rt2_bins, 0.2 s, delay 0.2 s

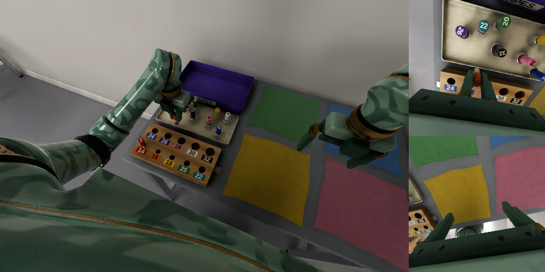R 412 -181 182, 0 0 -100, -1 -100 0, 110. L 436 271 78, 0 1 -100, 0 -100 -1, 17. Base. Camera 122 27 578, 48 20 -86, 39 -92 0

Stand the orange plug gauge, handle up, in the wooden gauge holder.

0 128 128 128 128 128 128 0 104 129 129 128 128 128 221 128 128 128
